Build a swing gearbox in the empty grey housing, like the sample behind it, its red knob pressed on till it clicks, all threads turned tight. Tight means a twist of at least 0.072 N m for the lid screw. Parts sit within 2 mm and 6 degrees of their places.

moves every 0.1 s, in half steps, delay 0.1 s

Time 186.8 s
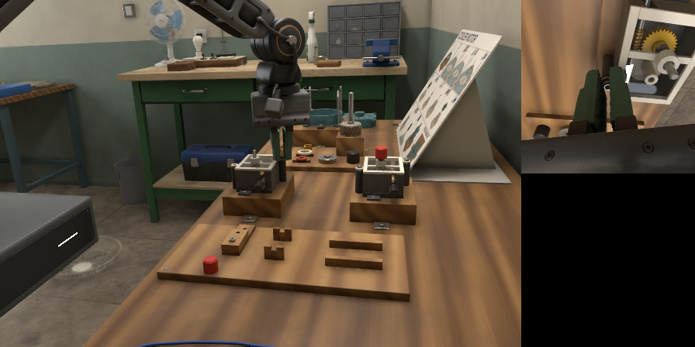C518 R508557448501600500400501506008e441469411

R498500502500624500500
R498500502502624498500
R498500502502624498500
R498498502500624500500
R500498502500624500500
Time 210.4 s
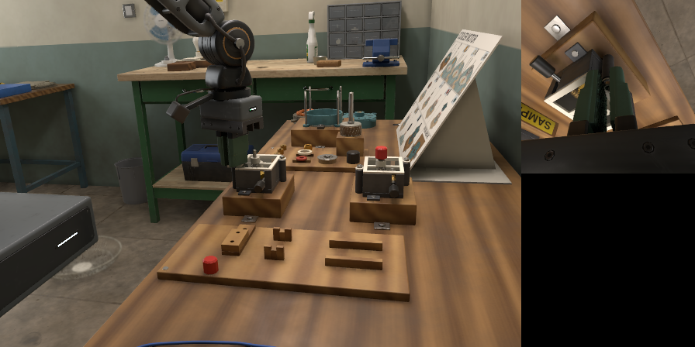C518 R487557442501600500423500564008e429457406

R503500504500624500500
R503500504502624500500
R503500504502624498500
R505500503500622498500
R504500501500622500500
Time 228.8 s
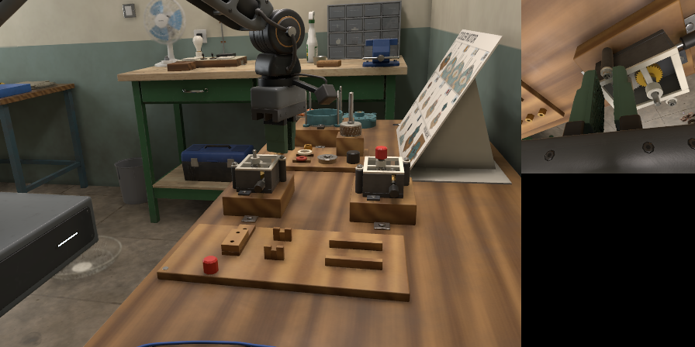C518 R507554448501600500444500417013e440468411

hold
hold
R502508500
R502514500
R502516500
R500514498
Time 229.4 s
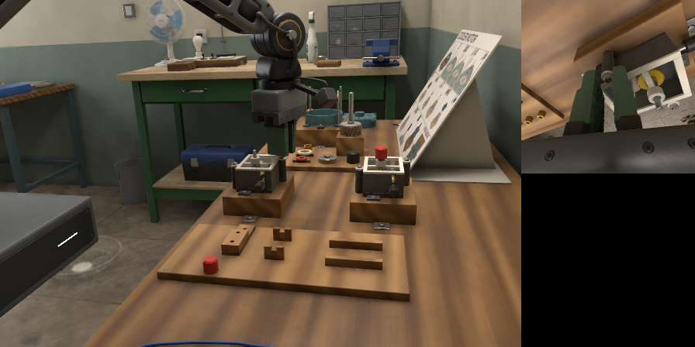C518 R507556448501600500444500417013e441469411

R500510498
hold
hold
R498500500500500500487
hold
hold
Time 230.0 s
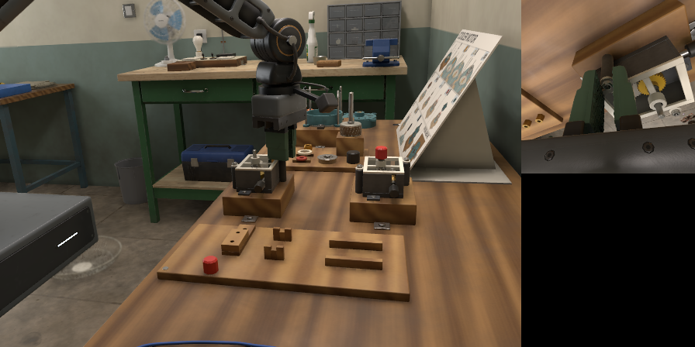C518 R507557448501600500444500417013e441469411

R500500500
hold
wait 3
R500500500500548500500
R500500500500598500500
R500500500500620500500
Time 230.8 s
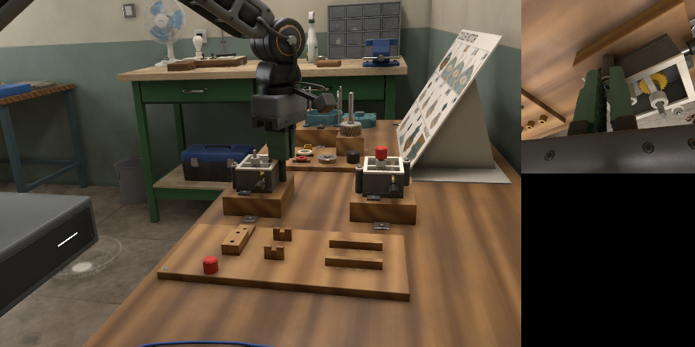C518 R507557448501600500434501425008e441469411

R500500500500620500500
R500500502500620500500
R500500502500622500500
R500500502500622500500
R500500502500620500500
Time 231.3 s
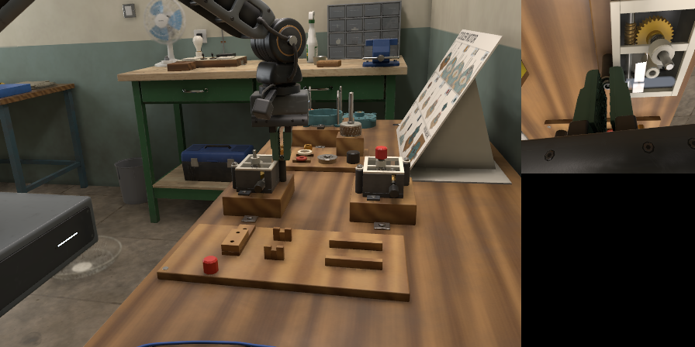C518 R508557448501600500403500524008e441470411

R500500502500620500500
R500500502500622500500
R500500502500622500500
R500500502500622498500
R500500502500620498500
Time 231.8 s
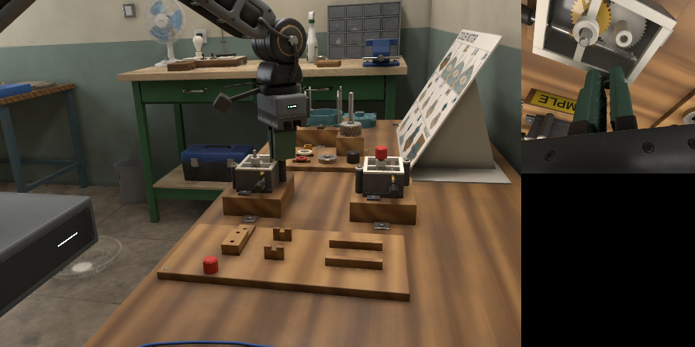C518 R508558448500600500477500597008e442470412

R500500502502620500500
R502500502502622500500
R502500502502622500500
R502500502500622498500
R502500502500622498500
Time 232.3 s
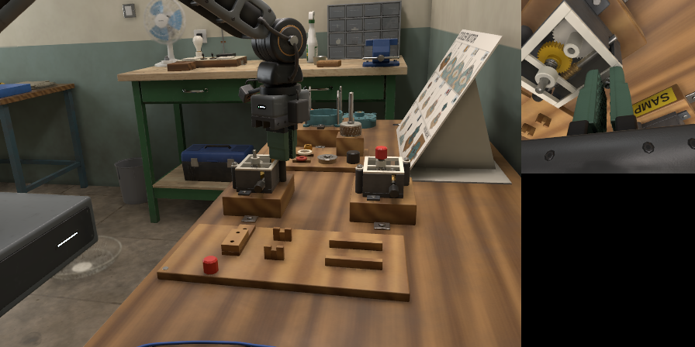C518 R508557448500600500576500565008e442470411

R502500502502622498500
R502500502502622498500
R502500502500622498500
R502500500500614500500
R502500498500572500500
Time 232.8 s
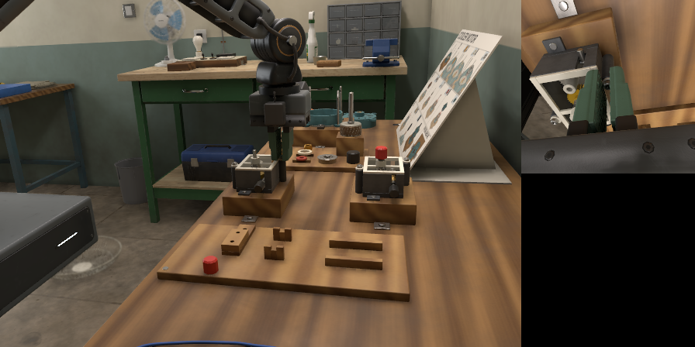C518 R508557448501600500593499462009e441470411

R502500498500528500500
hold
hold
R502500498500500498510
R502500498500500498505
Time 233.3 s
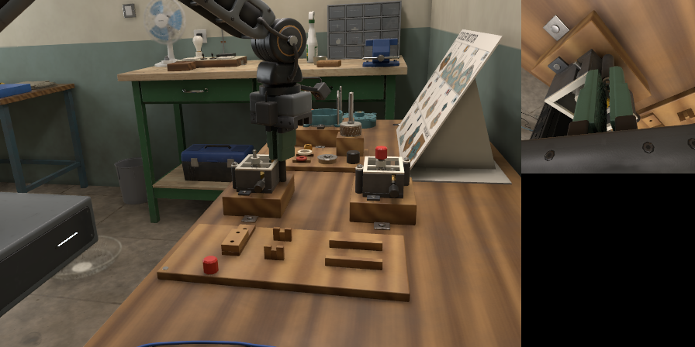C518 R508557448500600500576500435008e442470411

hold
R502500500
hold
hold
hold
R500482500
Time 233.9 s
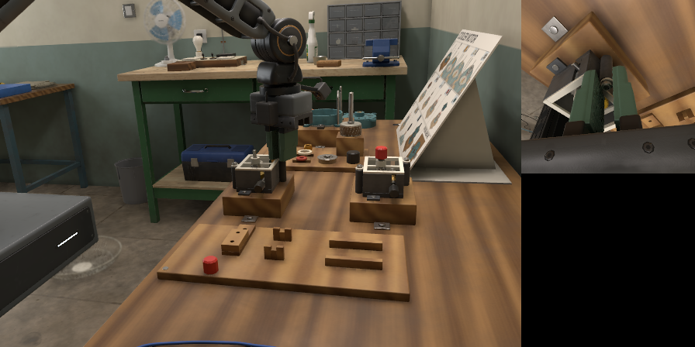C518 R508558448501600500576499434013e441469411

R500462498500496500517
R496450489500486500500
R491454473500472500500
R479470445500448502500
R468486419500430502500
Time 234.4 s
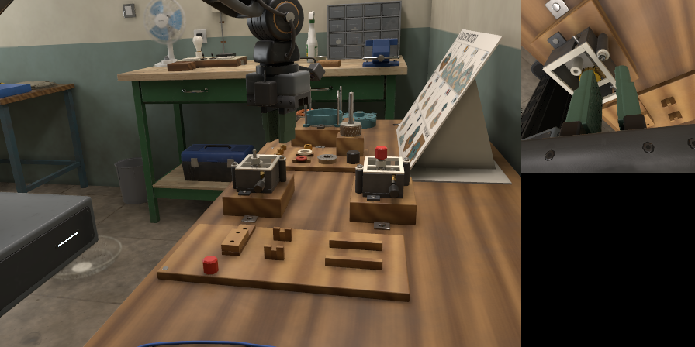C518 R506548444501600500585499447022e438465409

R461500404500420500500
R460508400500418500500
R460516402498418500500
R462518401498418500500
R462522401500416500500
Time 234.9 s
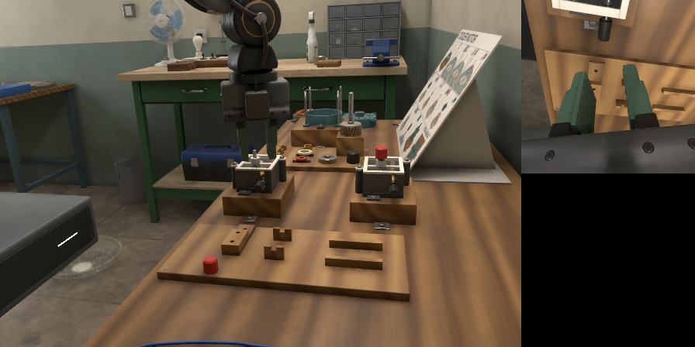C518 R497549421501600500600499509030e429455397

R462524401500416500500
R461526406498416500500
R461528406498416500500
R464532409500418500500
R467536415500424500500
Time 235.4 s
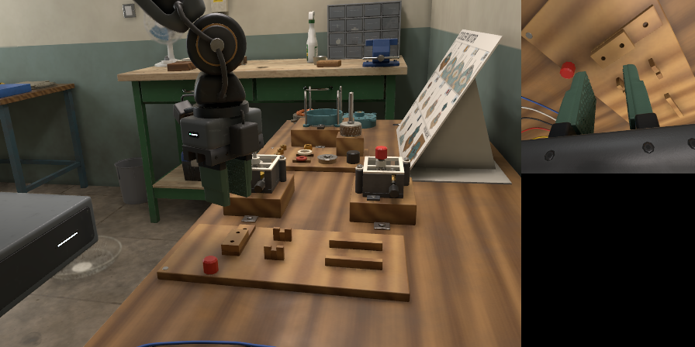C518 R486557393502600500561499579030e424450387

R475534436498440500500
R484528460498458500500
R493516483498476500500
R499506494
hold
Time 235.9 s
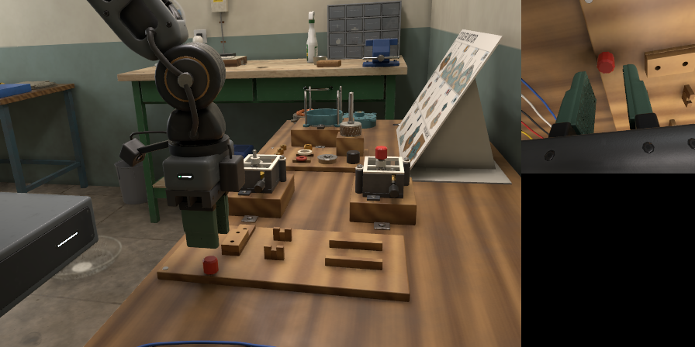C518 R481563381501600500524499597030e424451382

hold
R500512500
R498526500500502502500
R498538500
R500542498
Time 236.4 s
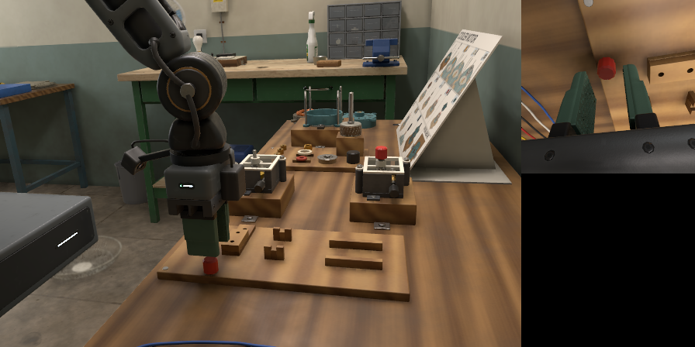C518 R481566381501600500525500597030e427452382

R500536498
R500526500
R500514500
hold
hold
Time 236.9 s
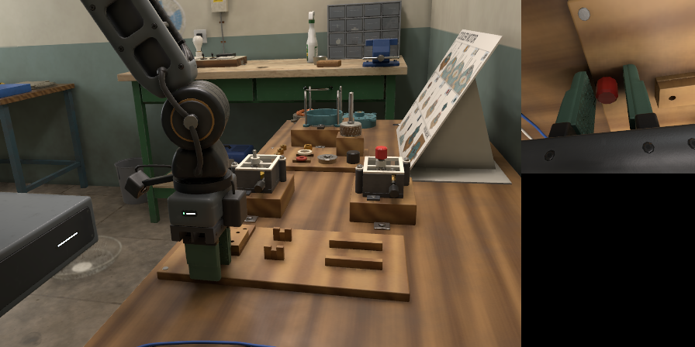C518 R481574381500600500525500597030e432455382

R500498500500500500470
hold
hold
hold
hold
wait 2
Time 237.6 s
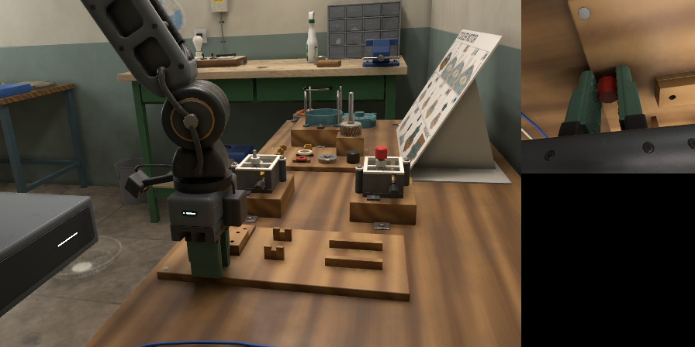C518 R481574381501600500525500597018e432455382

hold
R502482508
R503462518
R510446543
R517442566
R520446582
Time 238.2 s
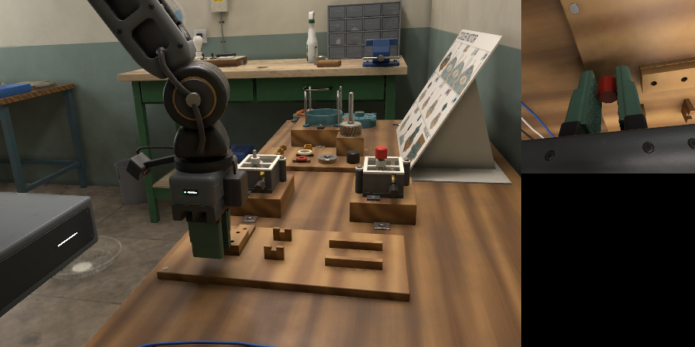C518 R482567385501600500525500597018e428453384

R519452586
R522456590
R522460591
R522464593
R523466595
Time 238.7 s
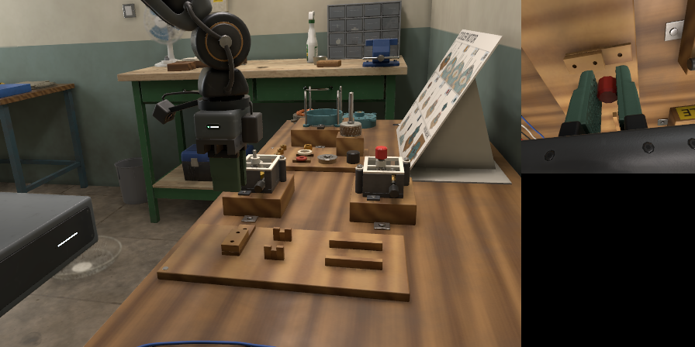C518 R488554408501600500525500597018e424451392

R523470595502500498500
R521476596
R521486596
R522496590
R516512562500500500500
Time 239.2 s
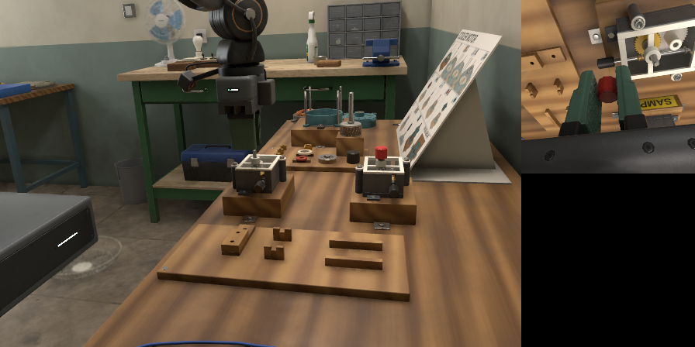C518 R493547433501600500525499597018e427455401

R509522533
R502518512
hold
hold
hold
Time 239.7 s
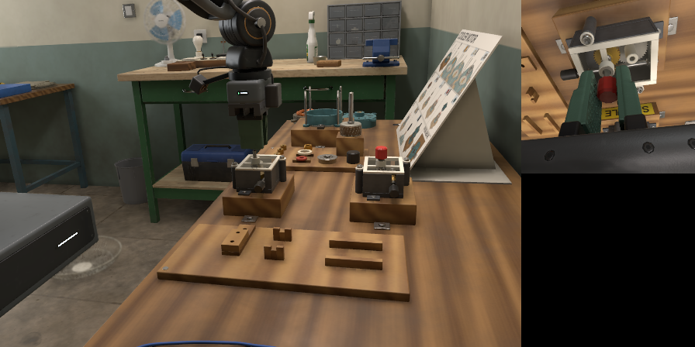C518 R496550443501600500525499597018e431459406

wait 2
R502502500
hold
R502504500500498500500
R500506500
R500508500
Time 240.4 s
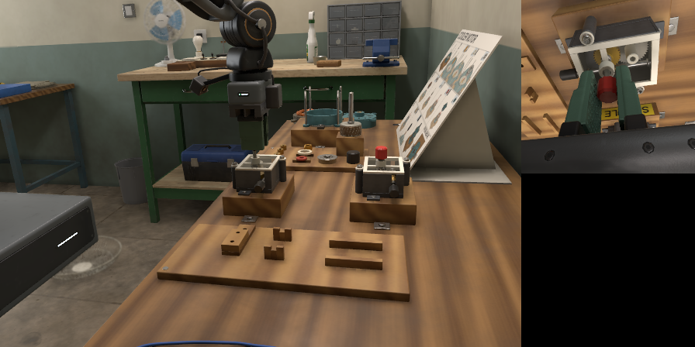C518 R496551443501600500525499597018e432459406

R500508500
R500508498
R500510500
R500510500
R500510500
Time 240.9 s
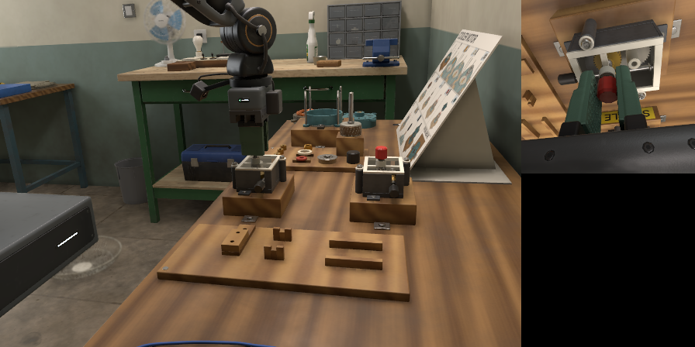C518 R496553443501600500524499597018e432460407

R500512500
R500516500
R500520500
R500526500
R500522500
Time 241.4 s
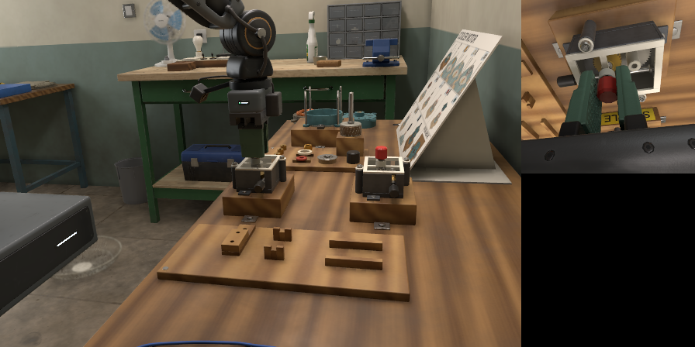C518 R496554443502600501524499597018e433460407

R498514498
R498510498
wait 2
R498504498
R498502498500500502510
R498500498500500502508
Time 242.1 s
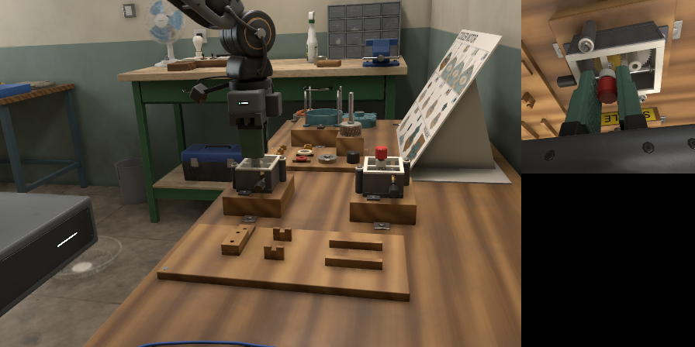C518 R496554443502600501524499597018e433460407

hold
R500500500
hold
hold
hold
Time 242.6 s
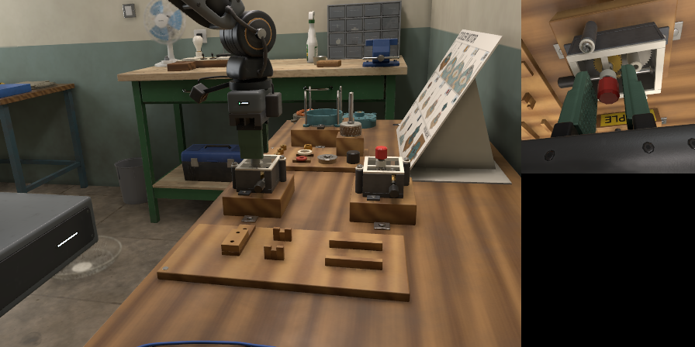C518 R496554442501600501524499597027e433460407

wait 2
R500484500
R498466500500500500534
R486448503
R473442505
R457438510498500500500
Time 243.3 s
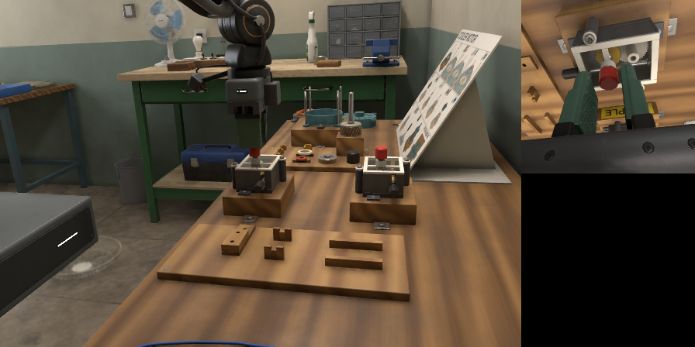C518 R495548443501600501524499597026e430458406

R447440512498502500500
R453454511
R467470507
R484486503
hold
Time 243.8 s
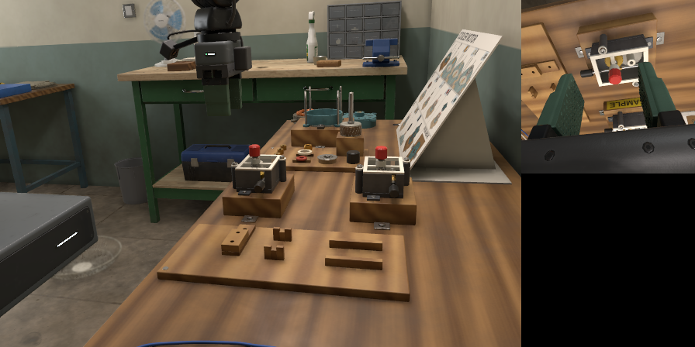C518 R484535445501600500525500597059e419451402

hold
R500500500
hold
hold
hold
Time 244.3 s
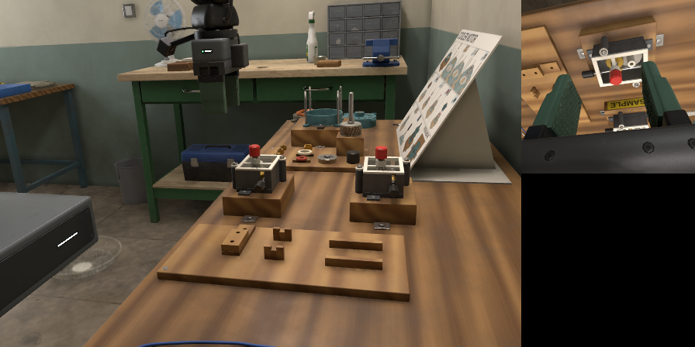C518 R483534445501600500525500597060e418451402

hold
hold
hold
hold
hold
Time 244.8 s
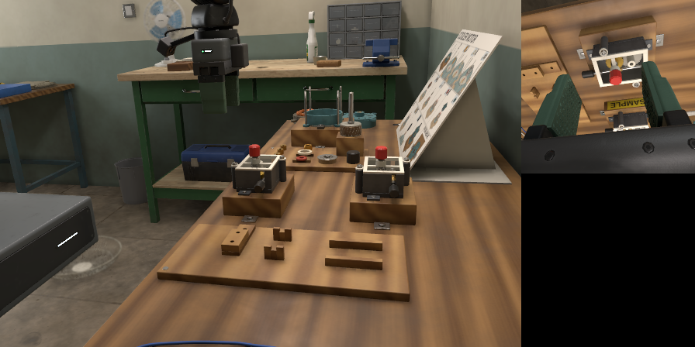C518 R483534445501600500525500597060e418451402

done
